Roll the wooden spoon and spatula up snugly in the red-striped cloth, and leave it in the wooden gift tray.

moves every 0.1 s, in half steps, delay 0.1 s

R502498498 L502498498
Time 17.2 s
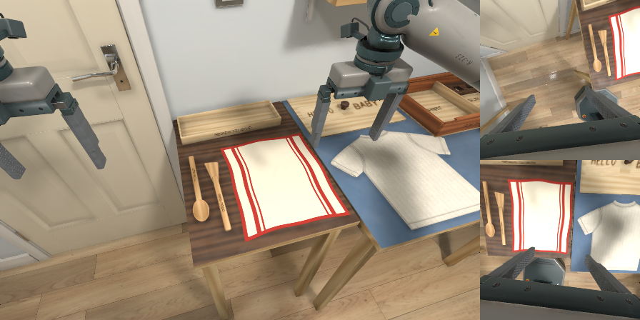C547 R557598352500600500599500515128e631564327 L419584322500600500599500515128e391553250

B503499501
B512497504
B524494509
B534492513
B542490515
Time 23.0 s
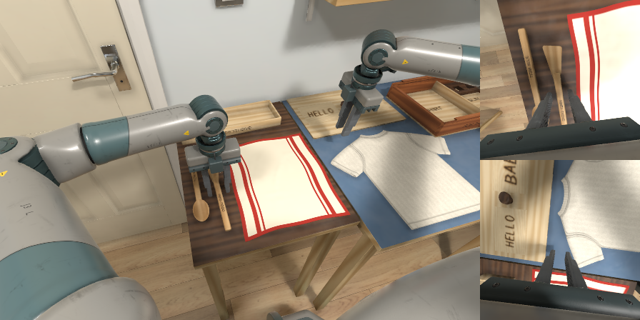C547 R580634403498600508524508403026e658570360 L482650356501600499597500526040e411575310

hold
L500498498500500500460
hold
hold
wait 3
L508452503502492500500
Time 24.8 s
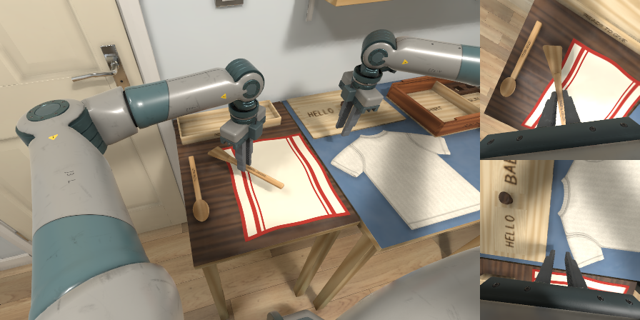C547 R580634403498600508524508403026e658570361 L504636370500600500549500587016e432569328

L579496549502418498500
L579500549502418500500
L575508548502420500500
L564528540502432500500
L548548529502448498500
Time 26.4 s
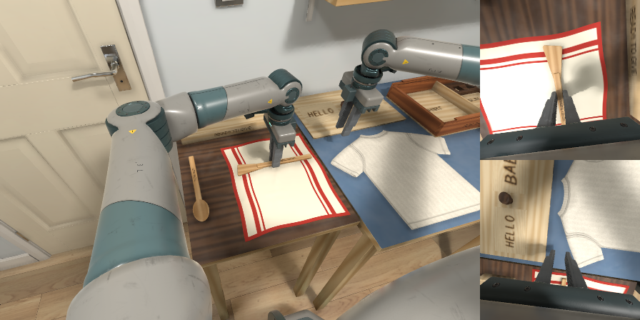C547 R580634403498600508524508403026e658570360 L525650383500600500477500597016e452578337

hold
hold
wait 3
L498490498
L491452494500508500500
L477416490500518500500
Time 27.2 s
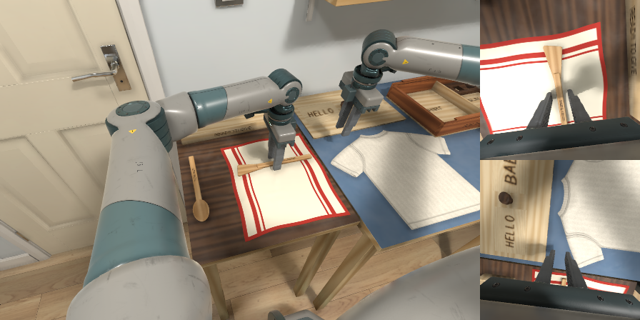C547 R580635403498600507524508403026e658570360 L525648383500600500478500597040e452577337

L451416481500536500500
L426442471500554500500
L407474463500566500500
L399492460500574500500
L398502459500576500500
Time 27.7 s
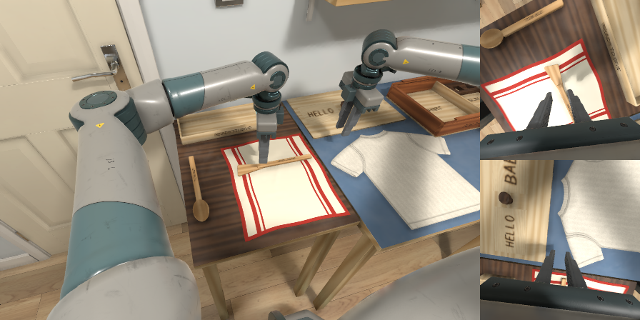C547 R580634403498600508524508403026e658570360 L511638378500600501512499599040e438570332

L398504459498576500500
L398506459498576500500
L398506459498576500500
L396506459500576500500
L396506459500576500500
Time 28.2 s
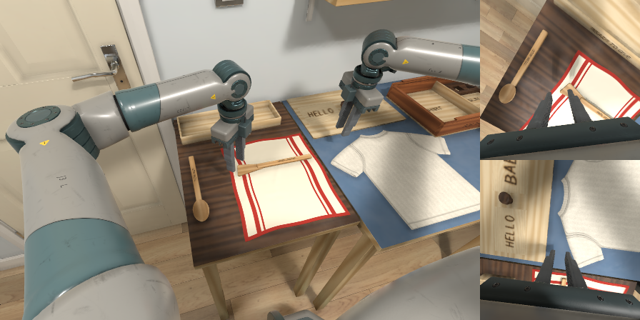C547 R580634403498600507524508403026e658570360 L491639370501600500561499579040e421570320

L398504459500576502500
L398504459500576502500
L398504459500576502500
L403504461500574500500
L430504471500554500500
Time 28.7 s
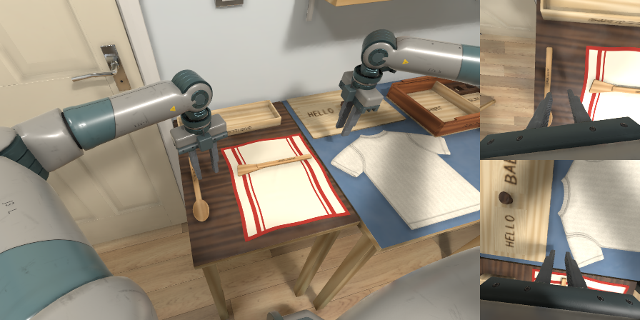C547 R580634403498600508524508403026e658570360 L470640363501600500592499538040e406569306

L460502483
hold
hold
hold
hold
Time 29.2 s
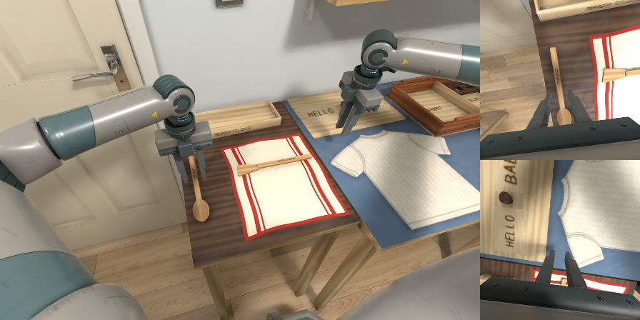C547 R580634403498600507524508403026e658570360 L465641361501600500597499526040e403569302

L500516498500500502500
L500534498
L500546498e507516507
L500544498e505516505
L500534498e505514505
L500524498
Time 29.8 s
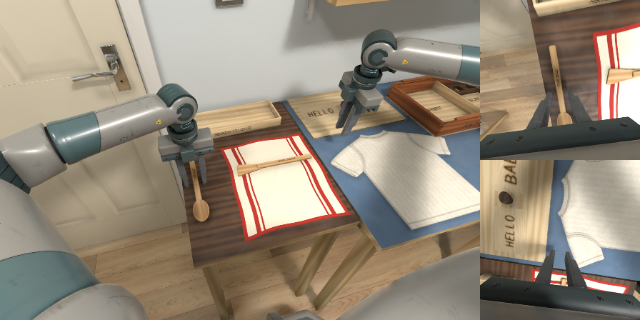C547 R580635403498600508524508403026e658570361 L465647361500600500597500526040e404572303

hold
hold
hold
hold
L500498498500498500460
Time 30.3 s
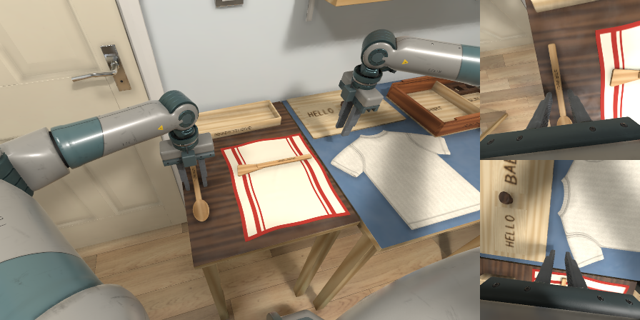C547 R580634403498600508524508403026e658570361 L465650361500600500597500526040e404573303

hold
hold
hold
hold
hold
L510452502500494500500
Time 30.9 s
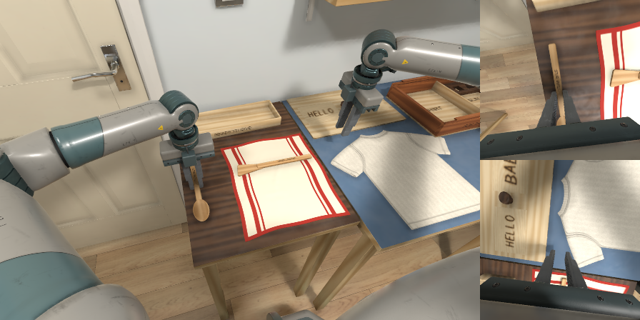C547 R580634403498600508524508403026e658570361 L465650361500600500596500527016e404573303

L523412506500484500500
L552406517500462500500
L577434526500442500500
L598466534498428500500
L605484537500422500500
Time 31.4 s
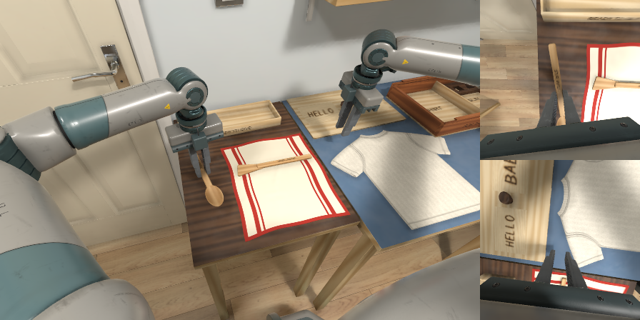C547 R580634403498600508524508403026e658570360 L475637365500600500586500551016e410568310

L609490538500420500500
L607494537500420500500
L607494537500420500500
L609496538502420500500
L609496538502420500500e592500563
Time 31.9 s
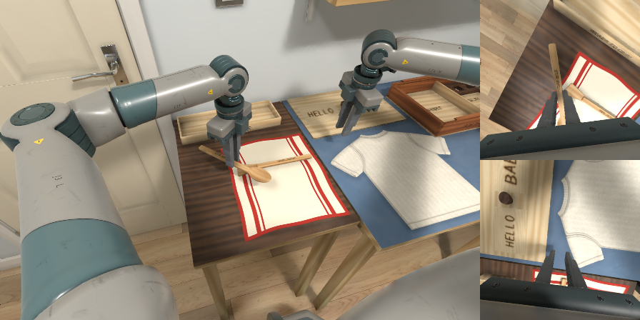C547 R580634403498600508524508403026e658570361 L497636373500600499546501589016e427568325

L609496538502420500500
L607496537502418498500
L604500535502420498500
L592516531502430498500
R498498498 L575534523502444498500
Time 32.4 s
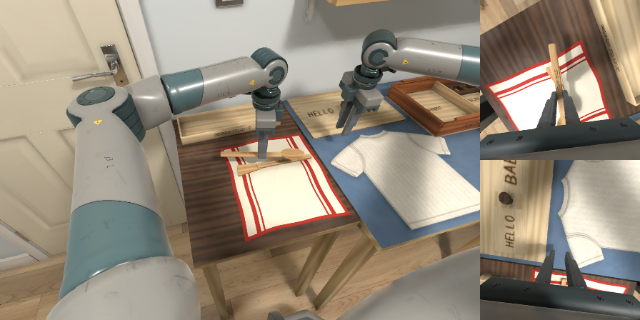C547 R580634403498600508524508403026e658570361 L518636380500600499493501600016e446569336

L548548515502462500500
L525550508
L510544502
L504532499
L500518498
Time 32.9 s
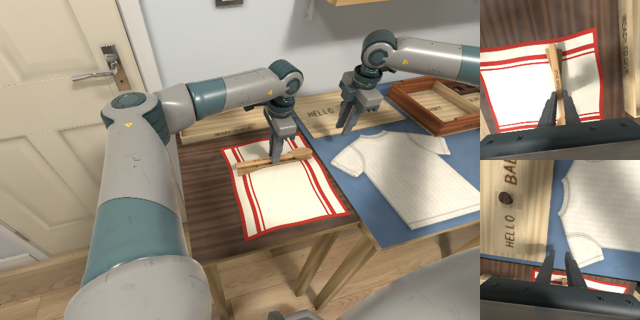C547 R580635403498600508524508403026e658570361 L525646383500600500477500597016e452574338

L500508498500500498500
L498502498
hold
hold
hold
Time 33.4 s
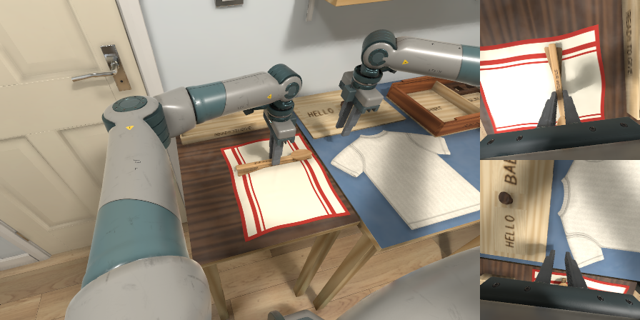C547 R580635403498600508524508403026e658570360 L525647383501600500477500597016e452575338

L498498498500500500519
hold
hold
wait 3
R494498499 L496494499
R466502510498500500500 L480466509
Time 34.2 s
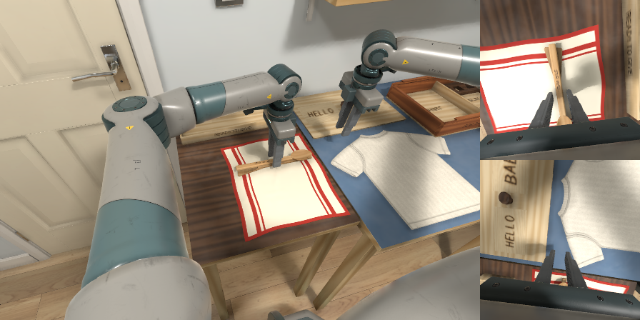C547 R580635403498600508524508403026e658570361 L524647383501600500477500597035e452575338

R433508523496500499500 L460440521
R407512532494500497500 L428442540
R394514536494500497500 L403464554
R390514537494500497500 L387488563
R390514537494500499500 L381500566
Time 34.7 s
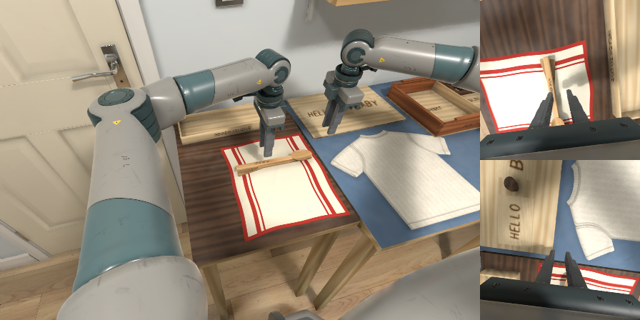C547 R566637409499600504524504403026e640572368 L513639389501600500477501597035e446570336

R392514536494500499500 L380502568
R396514534496500499500 L385504565
R425508523 L414502548
R457504513500500500500
hold
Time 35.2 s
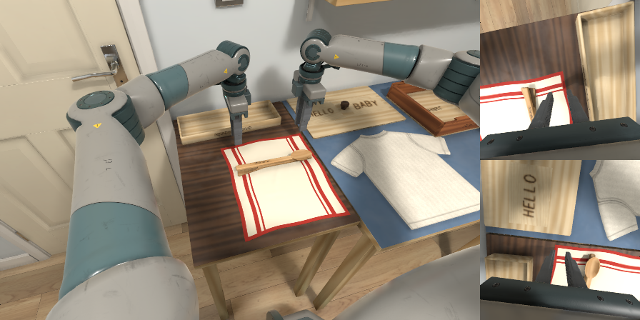C547 R547640416500600500524499403026e620573373 L492640402501600499477501597035e441570333

hold
hold
hold
R498520500 L498522498500500502491
R496542501 L499544496502498502500
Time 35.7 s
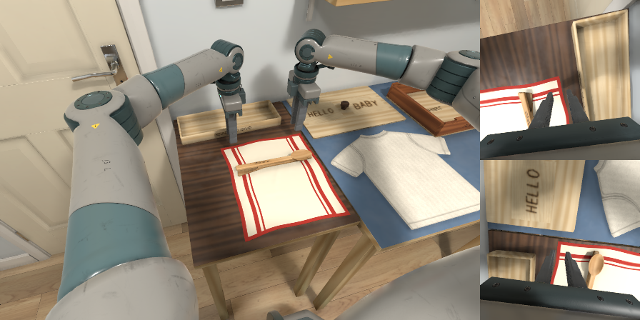C547 R546640416500600500524500403026e619573373 L491640403501600500477500597032e441570333

R496554501 L501556496
R498552502 L501552496
R498540500 L500540498
R500530498 L500528498500500500500
hold
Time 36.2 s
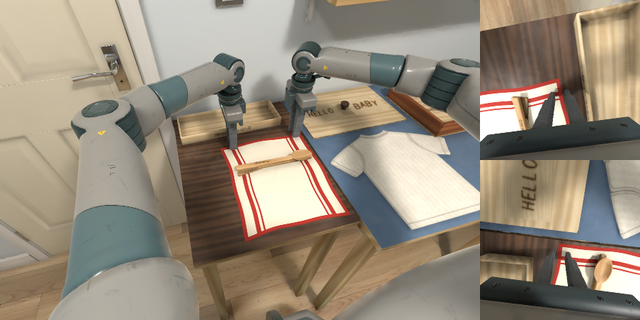C547 R545650417500600500524500403026e618578373 L491650403500600500476500597026e442575333

R500506498 L500508498
hold
L498500498
hold
hold
R500500498
R500502498 L498502498
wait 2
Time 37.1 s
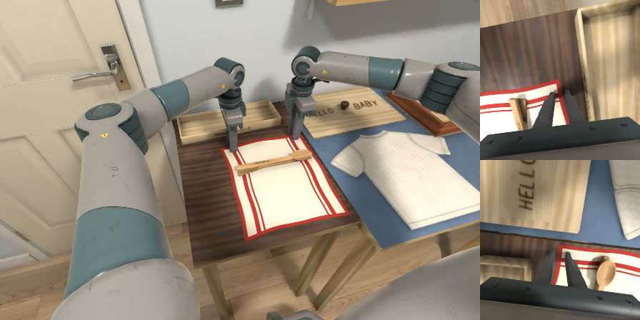C547 R545651417500600500524500403026e618579373 L491651403500600500476500597026e442576333

R500502498500500500474 L498502498500500500474
hold
hold
R500504498
hold
hold
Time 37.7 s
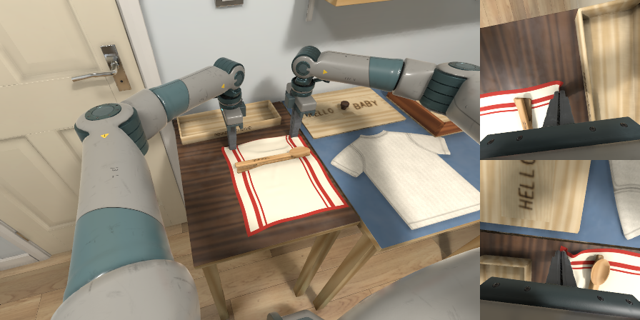C547 R545651417500600500524500403002e618579373 L491651403500600500476500597002e442576333

R503478492510500502500 L499478494509500504500
R506452487518500503500 L500454488517500505500
R510428475525500507500 L502432476525500507500
R515418464527500507500 L504422464527500507500
R517426452527500507500 L507428450527500507500
R518436444525500507500 L508438443525500507500
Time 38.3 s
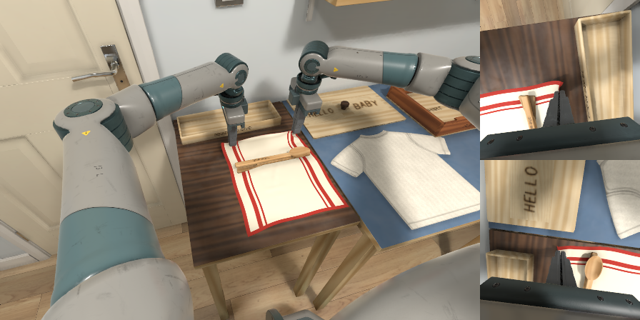C547 R546641413497599513524514404002e629574371 L492641399497599513476486596002e433570329

R520448434525500507500 L510452435525500507500
R521460427527500507500 L513462429525500507500
R523474419528500505500 L516474422527500509500
R525490417528500505500 L517488418527500509500
R525510417526500505500 L516506420527500509500
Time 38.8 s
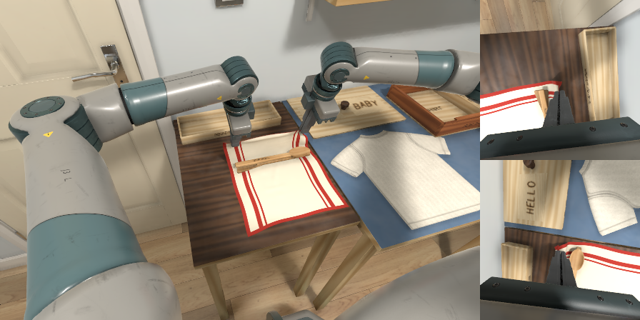C547 R550632399492594532523533408002e640572368 L495633386493595532478467592002e425566324

R522526423525502507500 L514522423527498507500
R520544432525502507500 L512540433525498507500
R516554444525502507500 L510550443525498507500
R513546460520500503500e508540489 L507542461
L502526476511500504500
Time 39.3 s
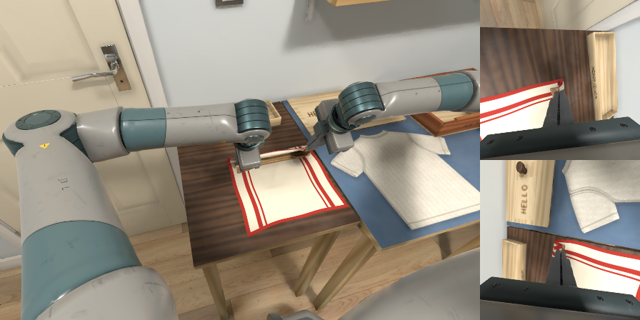C547 R553639386488587548520550416002e645580365 L498639373489587548479450584002e423574322

L498510489
hold
L496500497500498502500
hold
hold
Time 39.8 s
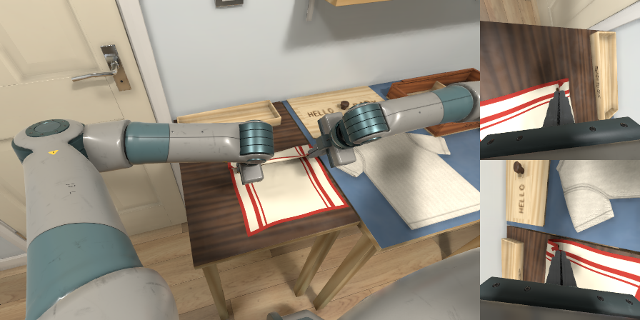C547 R554641384487585551520553417002e646581365 L498641371488585551480448583002e423575322

R500498498500500500500 L500498498500500500500
hold
hold
hold
R500498498500500500500 L500498498500500500500
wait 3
R500498498500500500525 L498498498500500500524
hold
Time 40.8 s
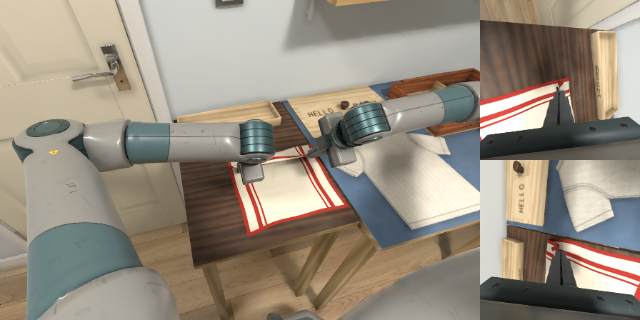C547 R553641384486585551520552417002e646581365 L499641371489585551480448583002e423575322

hold
hold
hold
hold
hold
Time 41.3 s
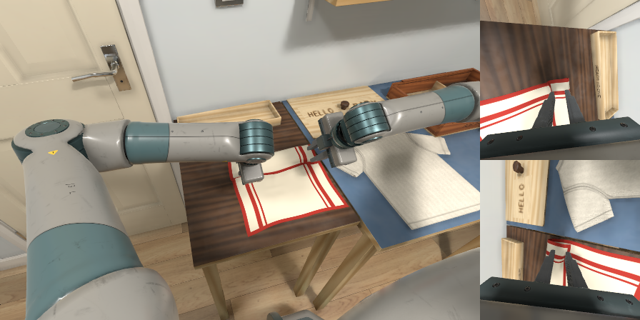C547 R554641384486585551520552417027e646581365 L498641371489585551480448583026e423575321

R507486475495502495500 L505486474494498501500
R517468438487502494500 L511468437486498500500
R526466401473502491500 L522466398472498495500
R533482374461500489500 L531482369461500491500
R535500360451500487500e495486505 L536502356451500489500e508496503
R534514354448500485500 L538514352447500489500
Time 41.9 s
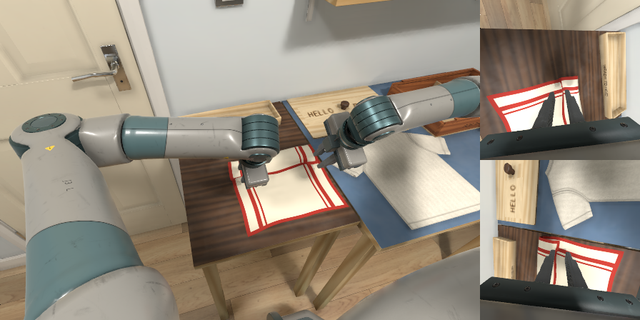C547 R557637369490592538522539411027e645578366 L502637356491592538478461589026e424573322

R534518352446500484500 L539518350445500488500
R535520350444500484500 L539520348444500486500
R530516375453500488500 L533516374453500488500
R518508420 L521510418
L511504459484500497500
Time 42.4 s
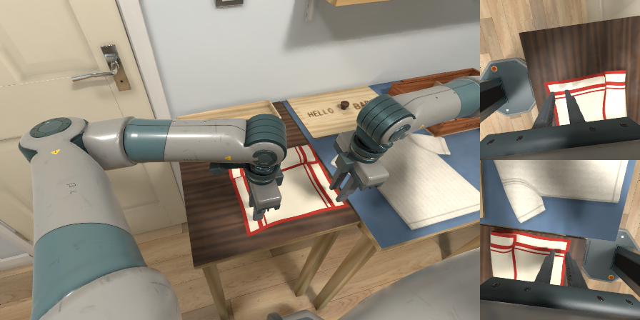C547 R564641342499600505524505403027e644580366 L509641329499600505476495597026e425577323

hold
R501500494496500499500
hold
hold
R500502498 L500502498
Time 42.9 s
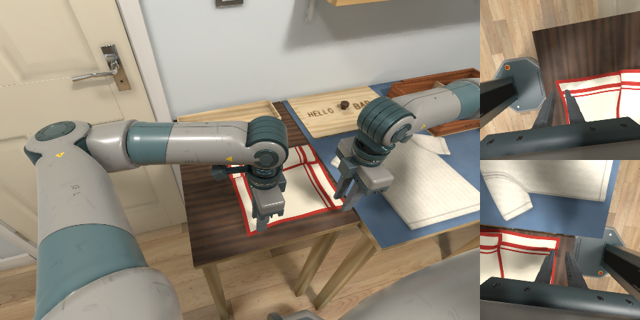C547 R564641339500600500524500403027e644580366 L510641326499600500476500597026e426578323

R496518509 L500520500500502498500
R495536519 L500540502
R494548521500502500500e503522492 L498550502
R495548515e503524492 L498548502
R497540506 L500538500
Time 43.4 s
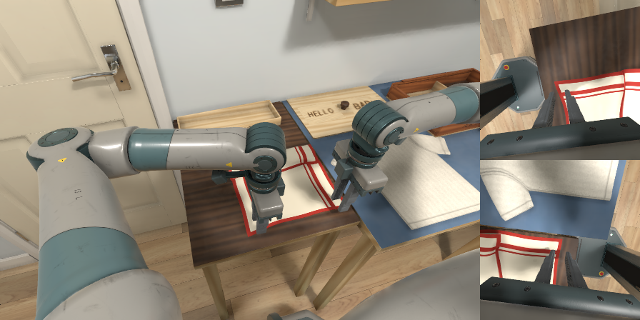C547 R563648342500600500523500403027e645584365 L509648326500600500477500597026e425583322

R500530500500500500500 L500528498
R500516500
L500508498
hold
hold
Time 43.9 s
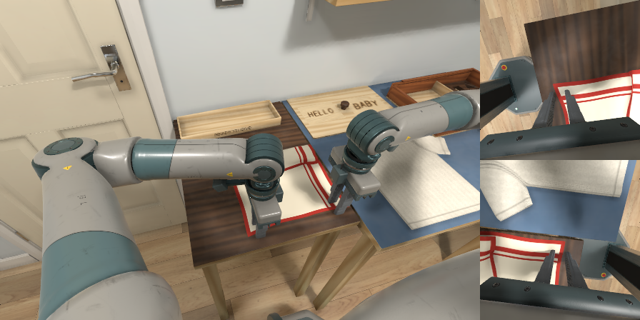C547 R563651342500600500523500403026e645586364 L510651326500600500477500597026e425585321

R500504498500500500474 L500504498500500500474
hold
hold
hold
hold
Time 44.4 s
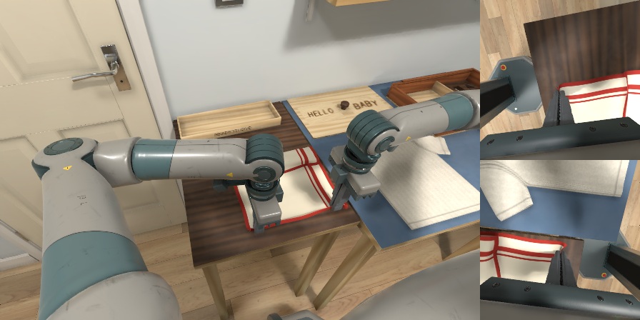C547 R563651343500600500523500403002e645586364 L510651326500600501477499597002e425585321

hold
R499468508 L494466509
R496434522 L490428525e491442506
R490404543 L484398546e488416508
R488394555 L481388560
R486396565 L480390569
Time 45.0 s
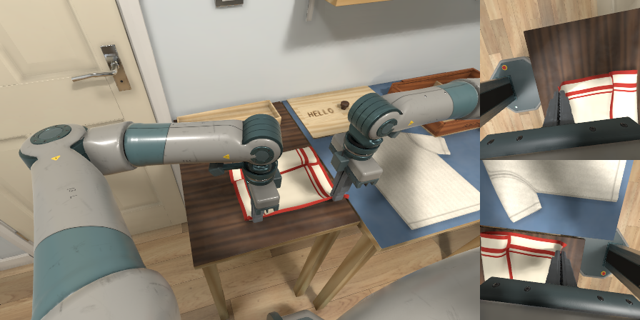C547 R562640348500600500523500403002e645578366 L508639332500600501477500597002e424575322

R486398569502500498500 L479390573
R485398571 L478390575502500500500
R483398570 L478390575
R483400572502500500500 L477392575
R482406576504500501500 L476398579504500503500
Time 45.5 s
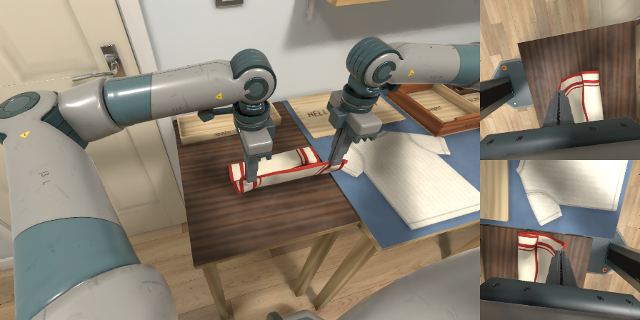C547 R559620362500600500523500403002e642565368 L504617348501600501477499597002e423560322

R480424588508500501500e481450507 L473418593508500503500
R476444599512500502500 L469442606511500504500
R475468609516500503500 L467466616513500504500
R474486613518500503500 L464484622515500507500
R473502615518500503500 L464504624517500507500
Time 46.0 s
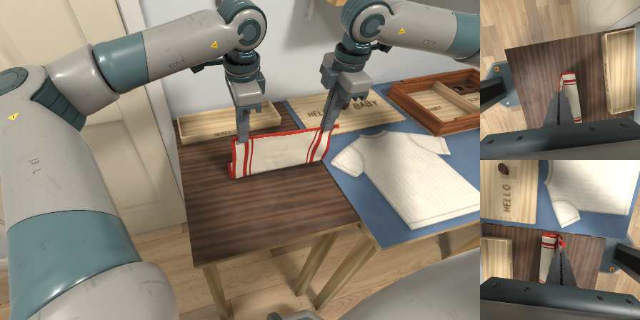C547 R554609382498600506523507403002e638558369 L499606369500600506477494597002e426554324

R473516615518500503500 L466520624519500507500
R474534613518500503500 L467538620519500505500
R475548607520500502500 L467554616519500505500
R476564599520500503500 L467570606517500505500
R480576592518500503500 L471584596517500505500
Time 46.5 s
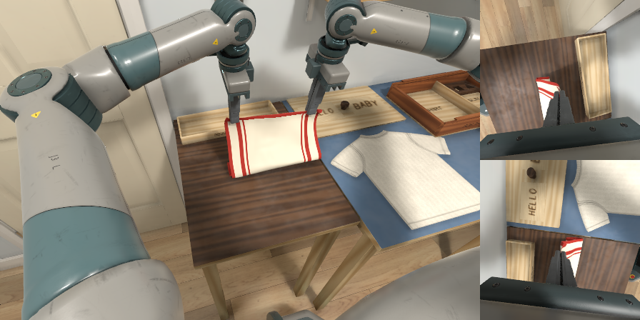C547 R549615404495599517523517404002e633562371 L493613393497598517477483596002e430558327

R482590580516500503500 L475598583515500505500
R486600569 L477608571
R489610549 L483620552508500503500e517562507
R495612530 L488620532
R500584514 L493592515
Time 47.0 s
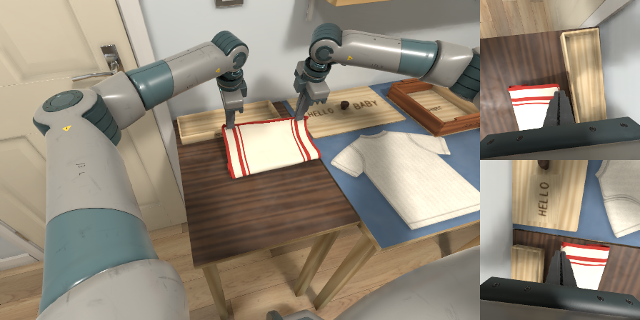C547 R546635417494597522523523405002e629572371 L490634406495597523478477595002e433569329

R501550504504500499500
hold
hold
L496504497502498502500
hold
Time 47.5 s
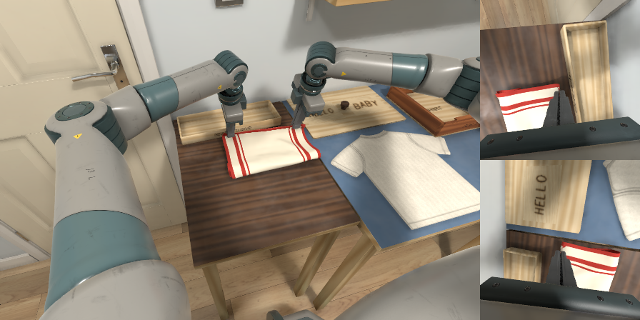C547 R545641417494597524523524406002e629575371 L489640407495597524478476594002e434572329

hold
hold
R502500498500500500524 L497500495500500502540
L497500495500500502540
L498500498500500500540
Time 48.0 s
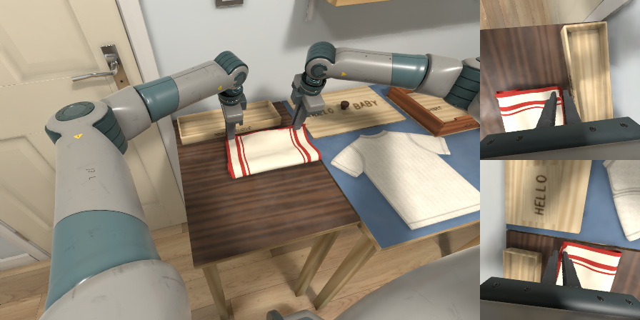C547 R546641417494597523523524406026e629576371 L489641407494597524477476594042e434572329

R501500496 L500500498500500500540
hold
hold
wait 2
R505494495 L505496495
R529474483498500500500 L527478476496500499500
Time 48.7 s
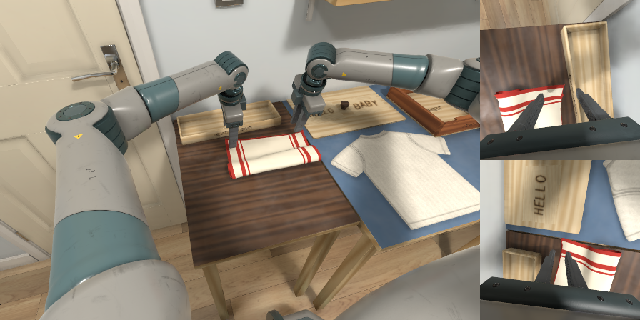C547 R546641417494597523523524406026e630576371 L489641407494597524477476594082e434572329

R561452468494500497500 L555460455490500498500
R596448454491500496500 L584460438485500495500
R621458448489502496500 L604474427481500495500
R635470447486500498500 L615490423477500494500
R640478446484500497500 L618498421477500494500
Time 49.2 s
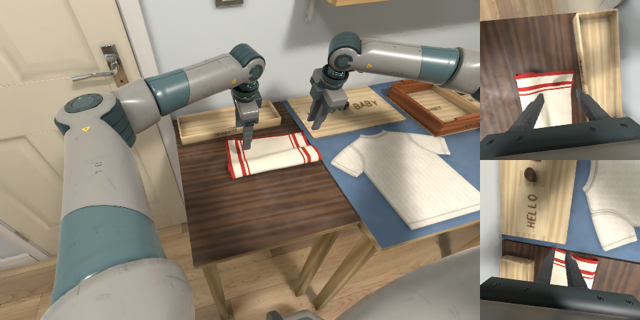C547 R564633409496598518523519405026e646571366 L505636396497599514477485596082e440570333

R642480446485500495500 L620500420475500493500
R633480446485500495500 L613500423477502494500
R596484460 L583498444
R555490475 L544498467490500498500
hold
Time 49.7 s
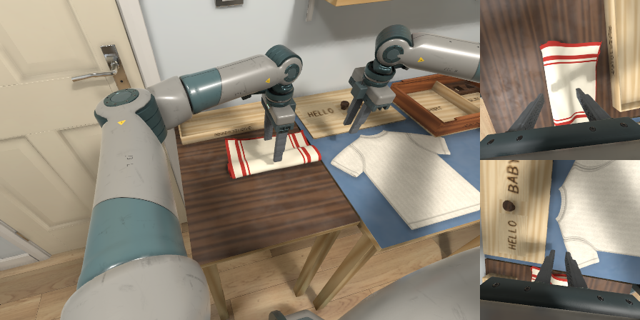C547 R587630401497599510523511403026e664569356 L524636383500600501477499597082e452572338

hold
hold
R500498498
L501502496
L501528494
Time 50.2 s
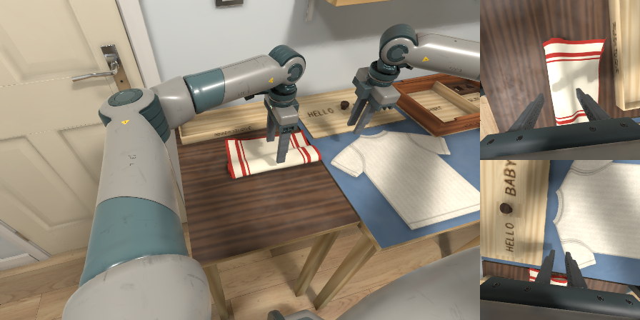C547 R587630400498599510523510403026e665569356 L525636383500600500476500597082e452572338

L501554492
L501568492
L501568494
L499552496
L500538498
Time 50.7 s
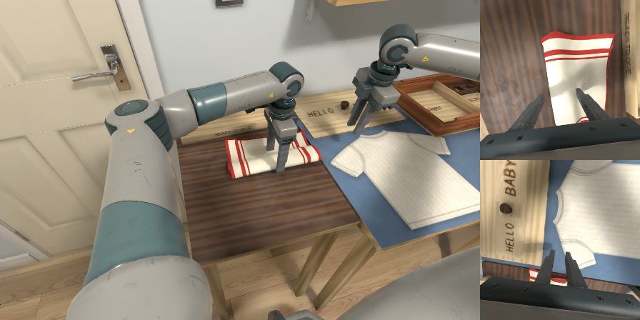C547 R587630401498600510523510403026e665569356 L525648382500600500476500597082e453578337

L498522498
hold
hold
hold
hold
L498498498500500500497
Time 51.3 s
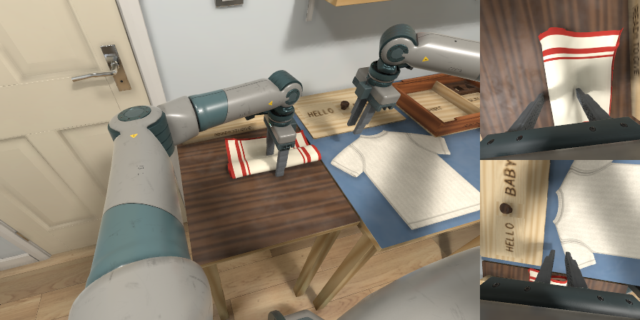C547 R587630401498600510523510403026e665569356 L525651382500600500476500597082e453580337

hold
L500498498500500500497
hold
L500498498500500500497
hold
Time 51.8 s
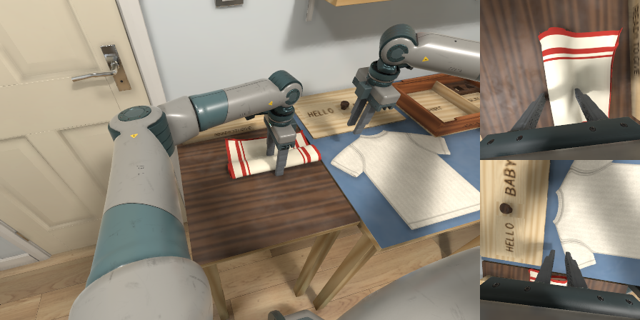C547 R587630401498600510523510403026e665569356 L525651382500600500476500597073e453580337

L498498498500500500497
hold
L498498498500500500497
hold
L498498498500500498497
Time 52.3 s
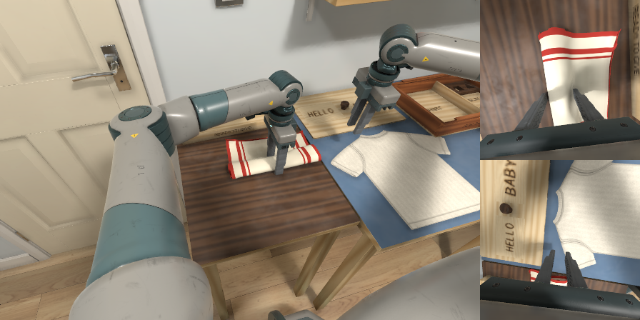C547 R587630401498600510523510403026e665569356 L525651382500600500476500597067e453580337

hold
L498498498500500500497
hold
L498498498500500500497
hold
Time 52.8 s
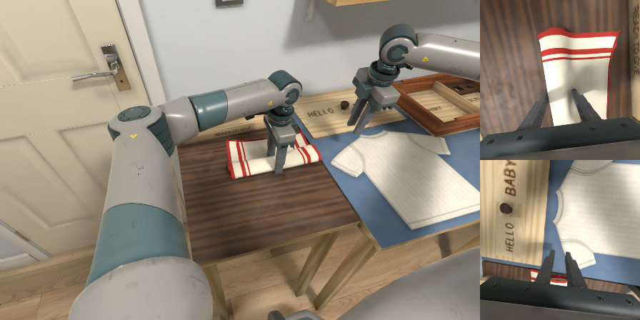C547 R587630401498600510523510403026e665569356 L525651382500600500476500597059e453580337

L498498498500500500497
hold
L500498498502500500497
hold
L498498498500500500497
